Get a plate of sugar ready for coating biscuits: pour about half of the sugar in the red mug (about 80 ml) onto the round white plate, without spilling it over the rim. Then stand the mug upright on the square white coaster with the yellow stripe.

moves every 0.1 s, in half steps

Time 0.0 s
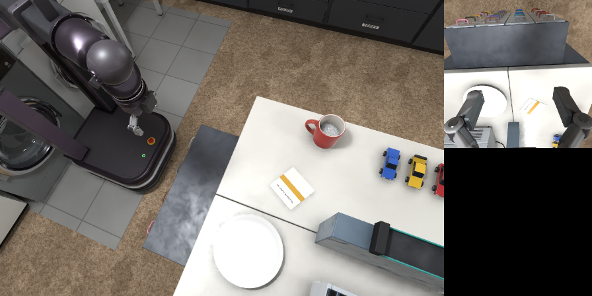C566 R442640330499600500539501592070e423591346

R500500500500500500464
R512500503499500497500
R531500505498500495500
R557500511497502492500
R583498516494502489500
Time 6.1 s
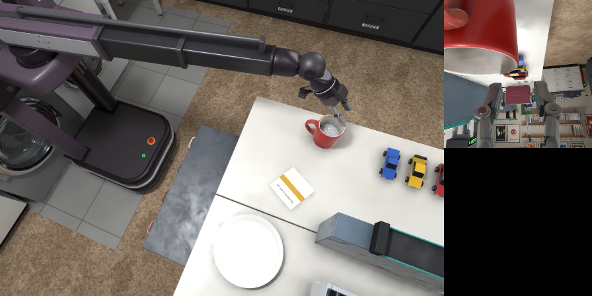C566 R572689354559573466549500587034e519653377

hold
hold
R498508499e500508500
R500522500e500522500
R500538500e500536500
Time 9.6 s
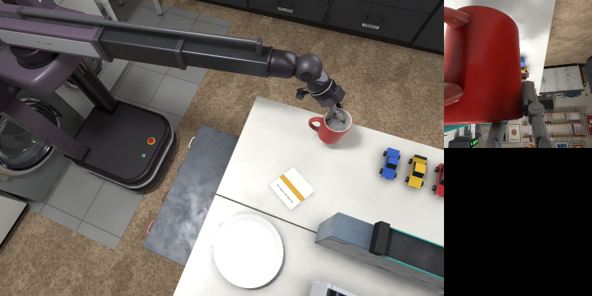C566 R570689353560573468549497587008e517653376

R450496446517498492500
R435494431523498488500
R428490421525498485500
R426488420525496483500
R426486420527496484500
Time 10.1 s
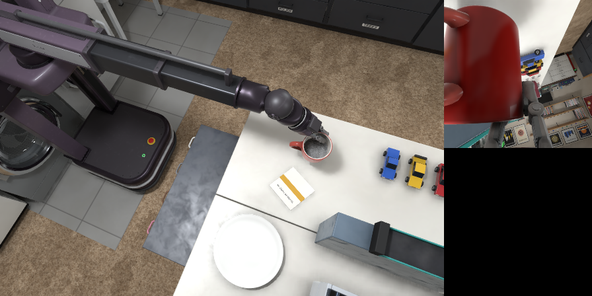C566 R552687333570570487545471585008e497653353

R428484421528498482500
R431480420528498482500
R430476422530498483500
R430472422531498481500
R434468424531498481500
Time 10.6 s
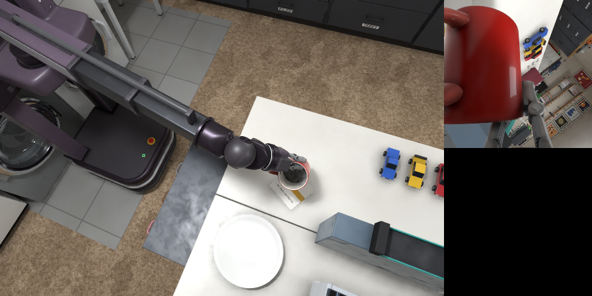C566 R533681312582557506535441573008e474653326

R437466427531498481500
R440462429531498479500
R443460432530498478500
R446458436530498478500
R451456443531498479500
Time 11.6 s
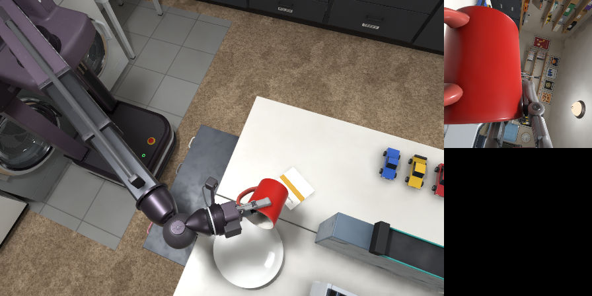C566 R507659282595512530503404528008e445653287

R488468483518500489500
R493480490512500492500
hold
R500496500
R500498500501500498500
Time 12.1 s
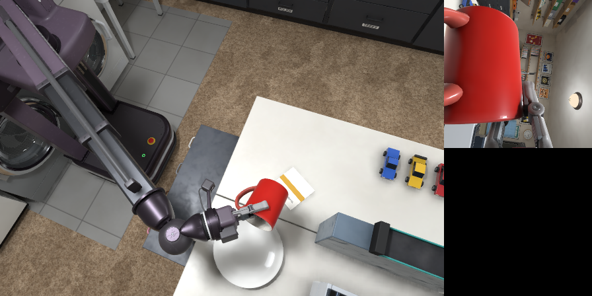C566 R506656280595506531499402522008e444653285

hold
hold
R499498502
hold
R500498500503500497500
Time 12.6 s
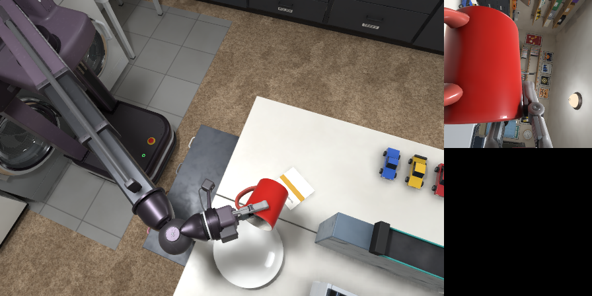C566 R506656280595505531499402522008e444653285

hold
hold
R497496501500500500500
hold
hold
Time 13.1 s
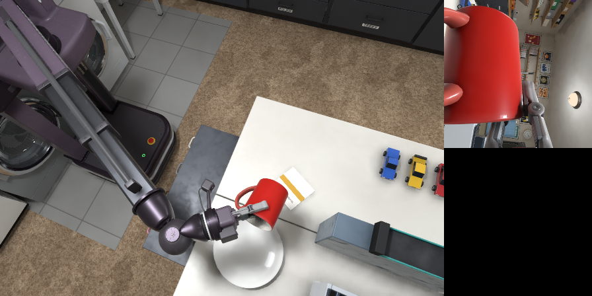C566 R506656280595504531498402521008e443653285

hold
hold
hold
hold
hold
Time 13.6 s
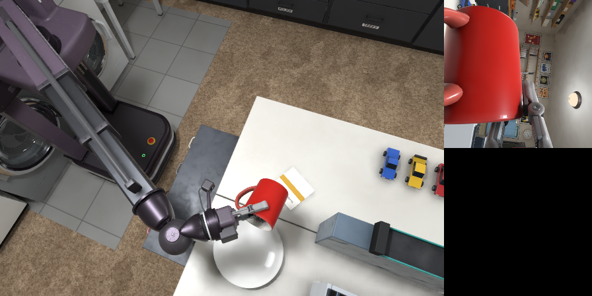C566 R506656280595504531498402521008e443653284

hold
hold
hold
hold
hold
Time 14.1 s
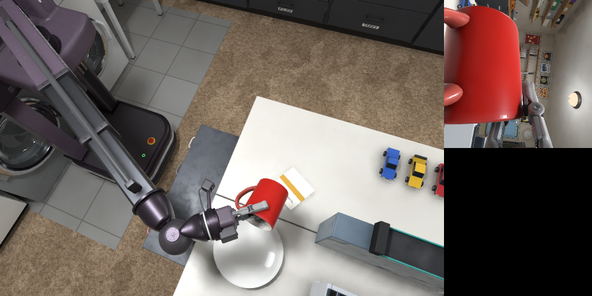C566 R506656280595504531498402521008e443653284

hold
hold
hold
hold
hold
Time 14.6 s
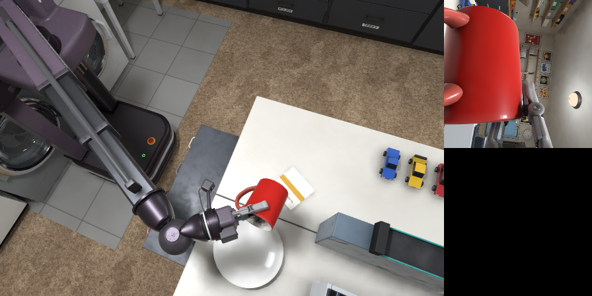C566 R506656280595504531498402521008e443653284

hold
hold
hold
hold
hold
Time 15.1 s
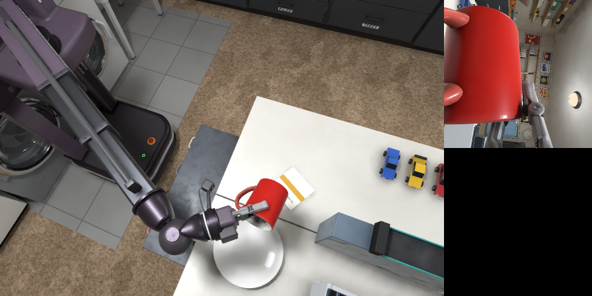C566 R506656280595504531498402521008e443653284

hold
hold
hold
hold
hold
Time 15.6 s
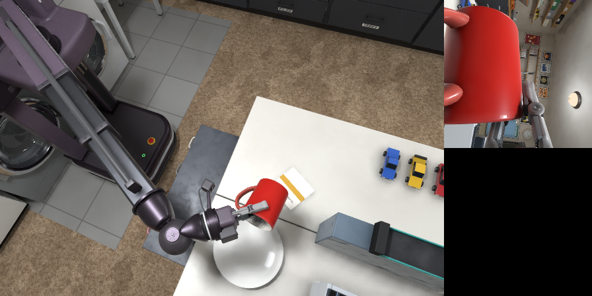C566 R506656280595504531498402521008e443653284

hold
hold
R500502500
R500512500e500512500
R500524500e499526502
R499538502e499536502
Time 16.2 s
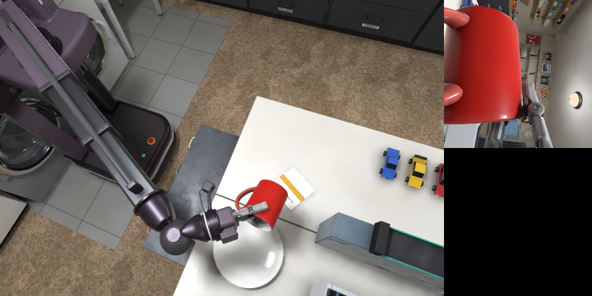C566 R506659280595505531498402521008e444656284

R499550502e499544502
R500556500e500544500
R500554500e500544500
R500548500e500544500
R499546502e499544502
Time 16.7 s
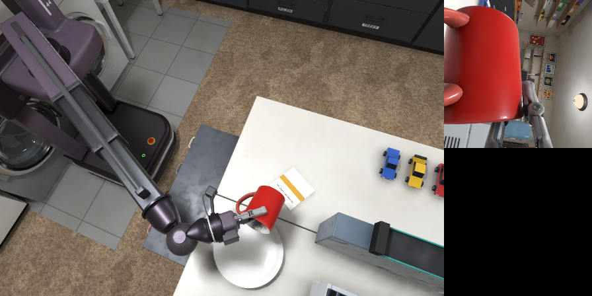C566 R506672280595507531500402521008e444669285

R498548499e499544502
R498546499e500544500
R500548500e500544500
R499548502e499544502
R500546500e499544502
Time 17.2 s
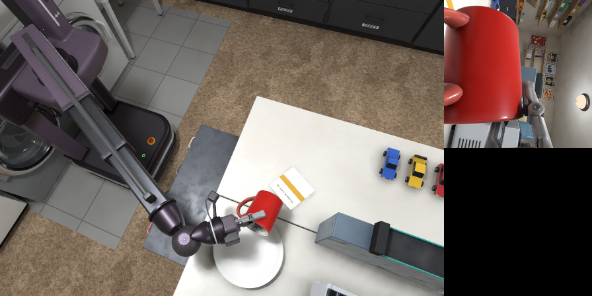C566 R506685280595507531500402521008e444681285

R500536500e500544500
R500524500e500534500
hold
hold
hold
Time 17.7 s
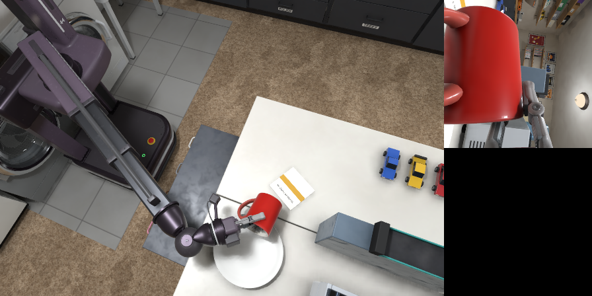C566 R506690280595505531498402521008e444688284

hold
R498498499503500499500
R498494495513502501500
R496492489523502502500
R498492486529502504500
R499494484529502504500
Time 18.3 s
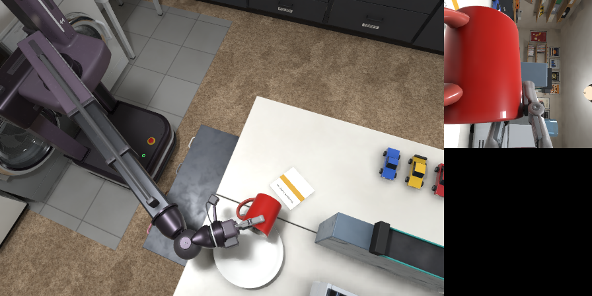C566 R506689278595503530501400507008e443688283

R500494485528500506500
R502496486526500505500
R506496483524500505500
R509496480523498506500
R513498477520498505500
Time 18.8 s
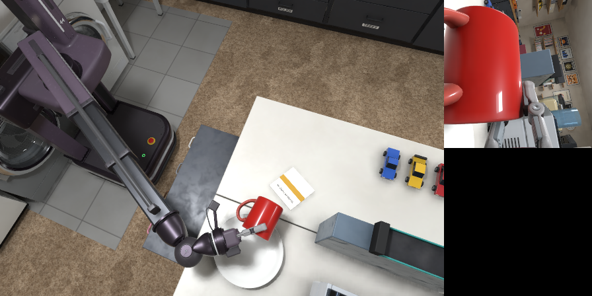C566 R507689273595502531507402484008e445688278

R513498475518498504500
R511498470515498505500
R508498464514498504500
R502498461510500502500
R494498460508500502500
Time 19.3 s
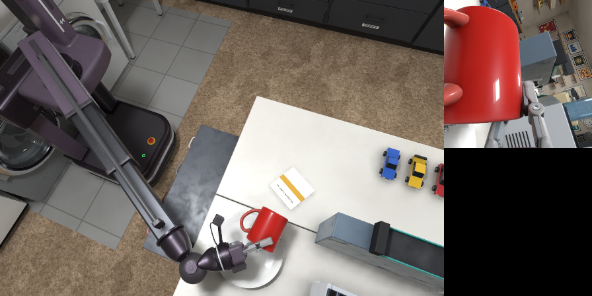C566 R510689264595502532511405472008e448688269

R484498462506498501500
R478498466506498501500
R472498474
R465498484
R465498495
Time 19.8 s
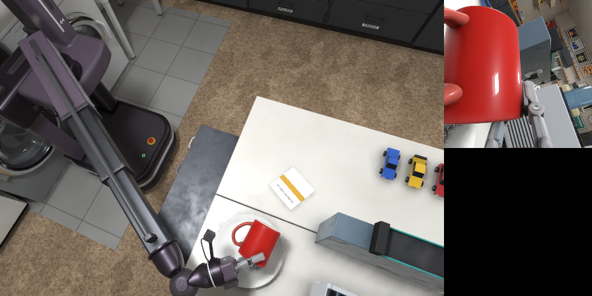C566 R503689256594502533513406469008e442688261

R463498503
R466498511
R468498516
R477498522
R481498527
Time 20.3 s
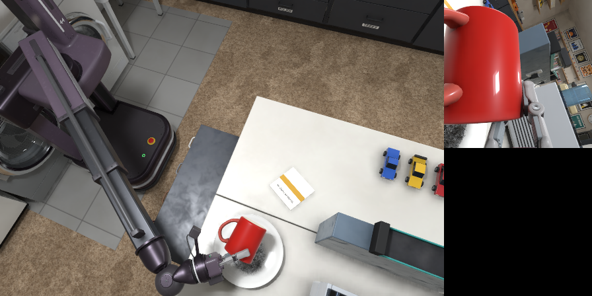C566 R495689259594502533513406469008e434688264

R488498532
R493498534
R501498531
R506498529
R512498527
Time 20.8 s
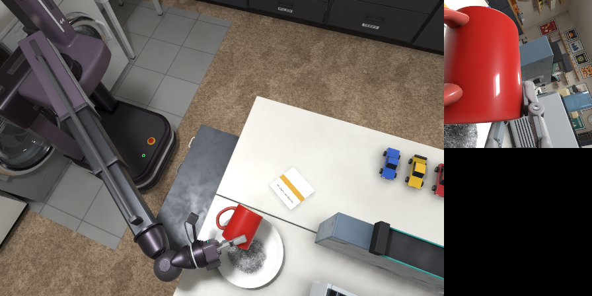C566 R494689268594502533513406469008e433688273

R517498525
R521500521
R524500515
R526498510
R526498505498500499500
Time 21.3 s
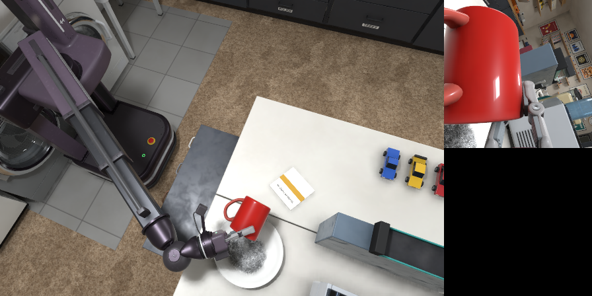C566 R500689273594502533513406469008e438688277

R523498508489502495500
R517498510480504491500
R511498514476504491500
R506498511476502491500
R503498512476502491500
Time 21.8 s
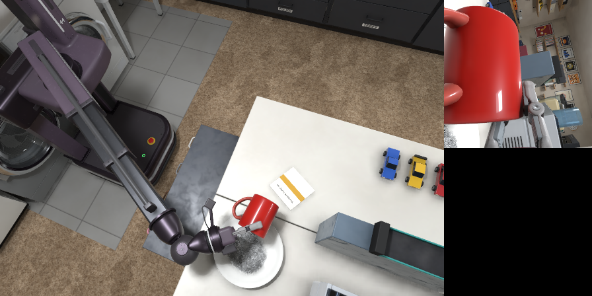C566 R504689275595502530506401486008e442688280

R500500513475502493500
R500502515475500493500
R500500513477498494500
R500500509
R500498504496500498500
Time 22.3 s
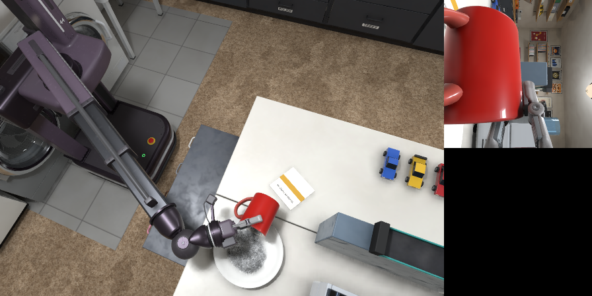C566 R504689279595503530501400507008e442688284

hold
R500498500
hold
hold
hold
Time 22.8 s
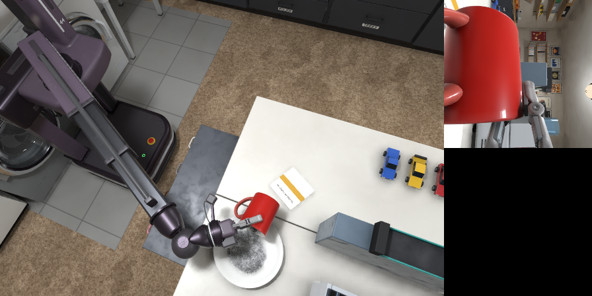C566 R504689279595503530501400508008e442688284

hold
R500492500
R500482500e500484500
R500468500e500470500
R499454502e499460502
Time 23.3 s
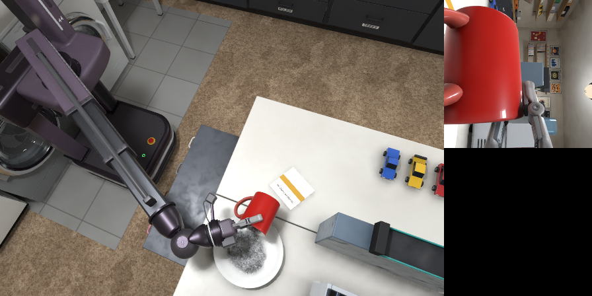C566 R505686279595503530500400508008e442684284

R499444502e499456502
R500442500e500456500
R500446500e500456500
R498446499e500456500
R498446499e500456500
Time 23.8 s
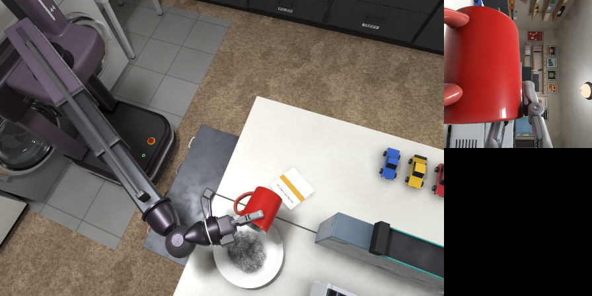C566 R504673279595501530499400507008e442672284

R500446500e500456500
R500448500e499456502
R499448502e499456502
R499448502e499456502
R500452500e500456500
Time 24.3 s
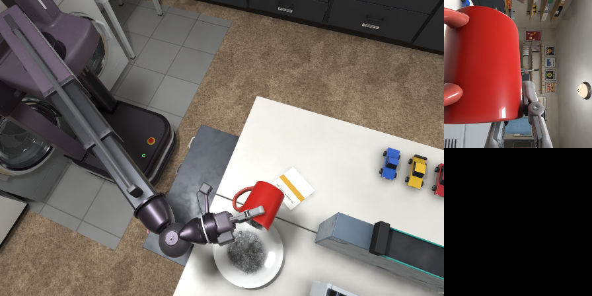C566 R504660279595501530499400507008e442659284

R500460500e500456500
R500474500e500470500
hold
hold
hold
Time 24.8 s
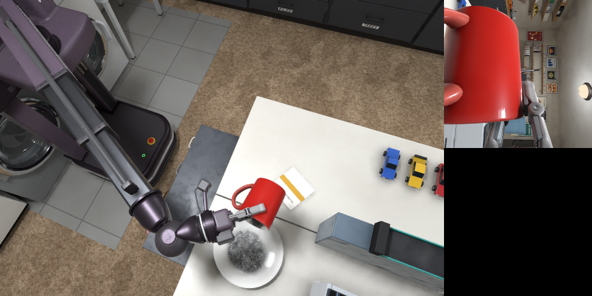C566 R505655279595503530501400508008e442653284

hold
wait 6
R502498505495500498500
R507502510487500499500
R514510517479498502500
R520518524472498503500
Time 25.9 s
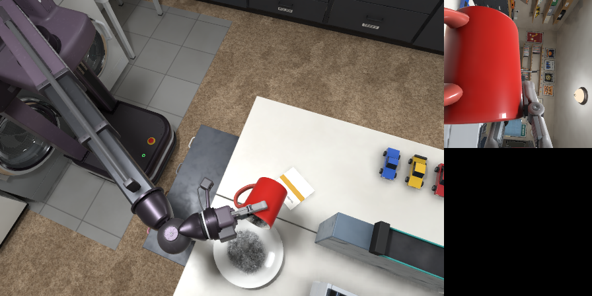C566 R506656281595505530500401517008e443653285

R524530529469498510500
R526540529470500517500
R528544530471500520500
R525544531473500521500
R525544531471502520500
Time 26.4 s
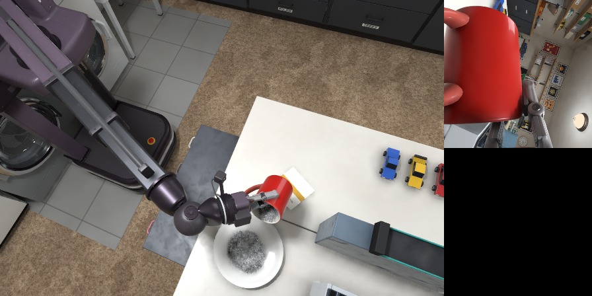C566 R513667289593527526513411544008e451653294

R525542531471502520500
R526540529471502520500
R526538529471502520500
R525536531471502520500
R525534531470502522500
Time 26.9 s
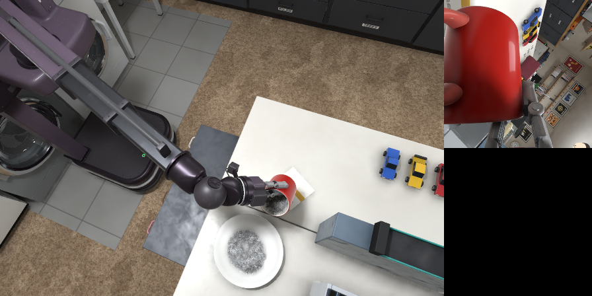C566 R521677297586549514529431566008e460653307

R524532529470502522500
R524530529471502520500
R525528531472502518500
R525524531469502519500
R525522531469502519500
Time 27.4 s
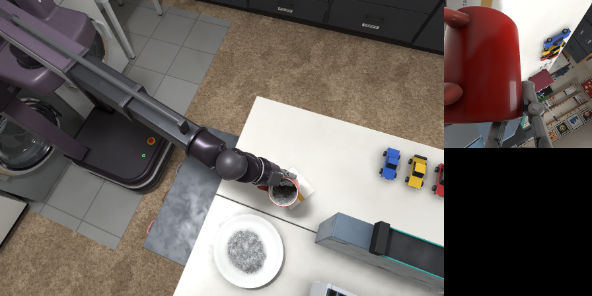C566 R528685305575566496541458581008e471653322

R526518529469504519500
R526514529469504519500
R525510531470504517500
R522508528473502516500
R518504524478502514500
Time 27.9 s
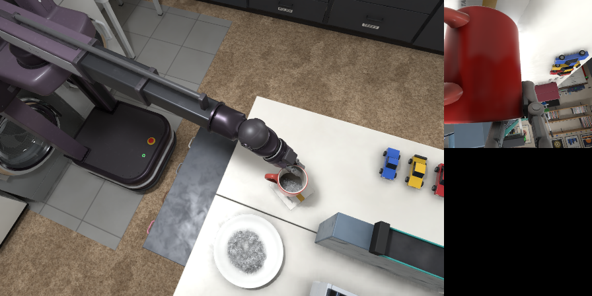C566 R535689312563574474548489587008e483653338

R513502515484502510500
R508500510489500506500
R502500505494500504500
R499500502
hold
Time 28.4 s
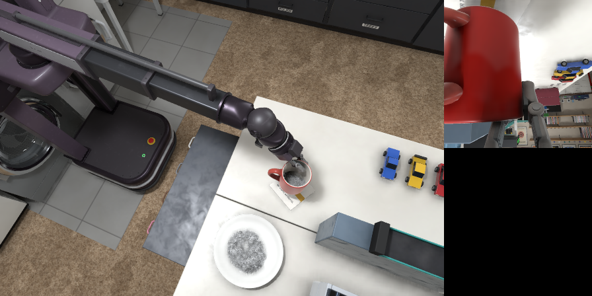C566 R537689315558575467550499587008e486653343

hold
R498500499497500501500
hold
R499500502
hold
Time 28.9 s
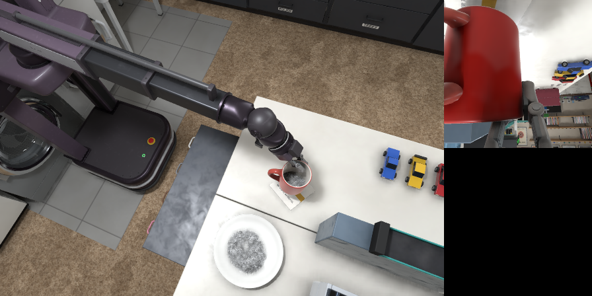C566 R537689315558575467550500587008e487653343

hold
hold
hold
hold
hold
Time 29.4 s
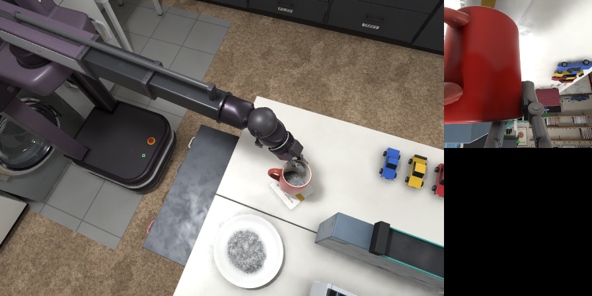C566 R537689315558575467550500587008e487653343

hold
hold
hold
hold
hold
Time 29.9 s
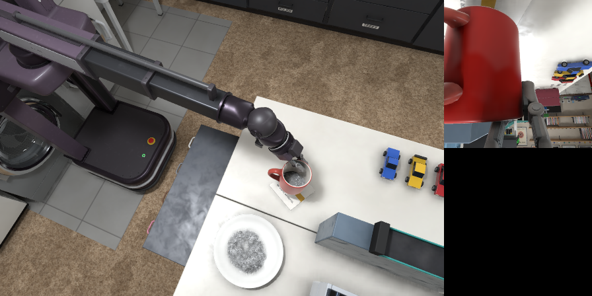C566 R537689315558575467550500587008e487653343

hold
R500510500e497514501
R500526500e497530501
R500540500e498540499
R497542501e497544501
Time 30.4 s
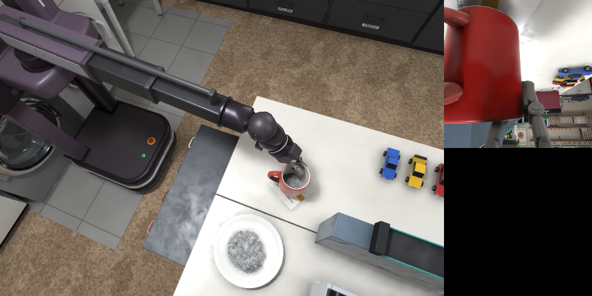C566 R537696315558575467550500587008e487658343

R497534501e497536501
R497518501e500520500
R500504500e500506500
hold
hold
hold
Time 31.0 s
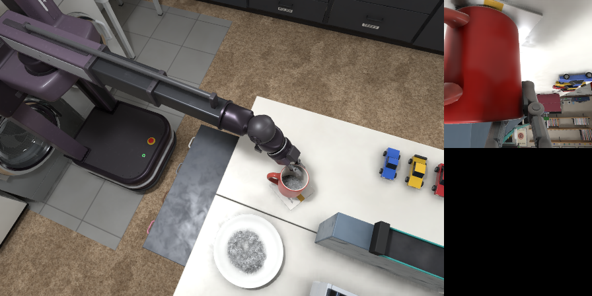C566 R537699315558575466550501587008e487663343

R500498500
hold
hold
hold
R500500500500500500522
hold
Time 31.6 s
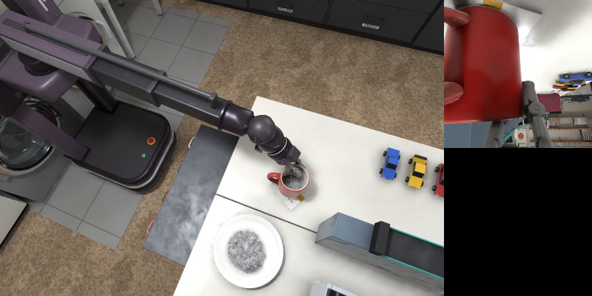C566 R537699315558575467550500587012e487663343

hold
hold
hold
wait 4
R500492500e499492502
R500478500e499478502
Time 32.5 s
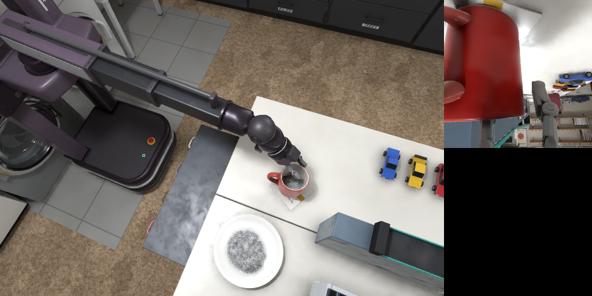C566 R537699315558575467550500587030e487662343

R500462500e499464502
R500448500e497456503
R500440500e494454504
R500442500499500502500e496456505
R500446500e499456502
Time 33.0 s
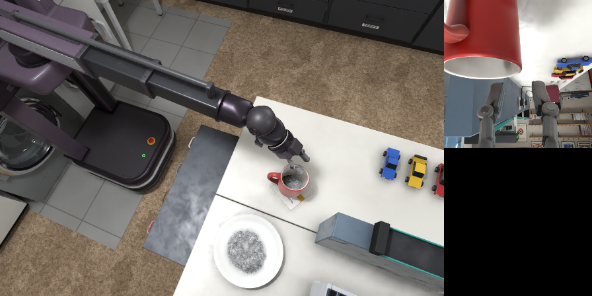C566 R537686315559573466550501587030e486651343

R500448500e500456500
R500448500e500456500
R500448500e498456499
R500452500e501456498
R500464500e503458497
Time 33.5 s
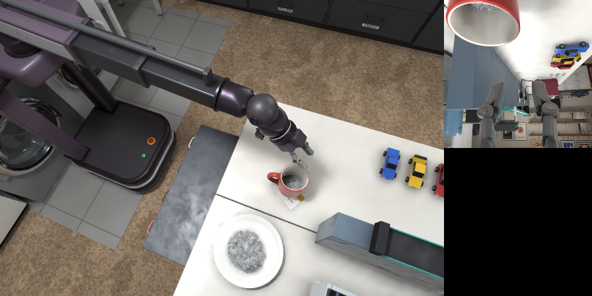C566 R537674315558574466550501587030e486638343

R500480500e503478497
hold
R500502500
hold
hold
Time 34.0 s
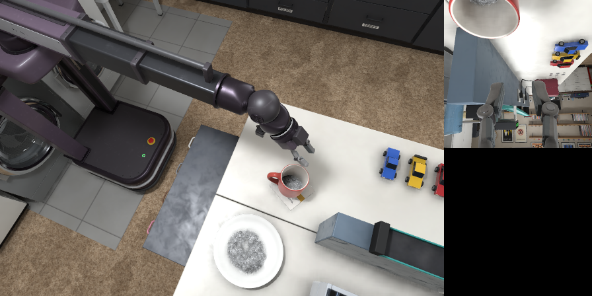C566 R537672315557575466550501587030e487635343

hold
hold
hold
hold
hold
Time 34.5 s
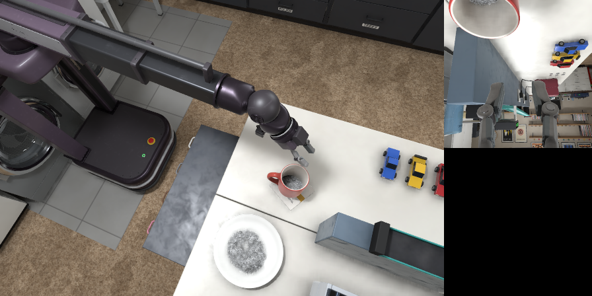C566 R537672315557575466550501587030e487635343

done
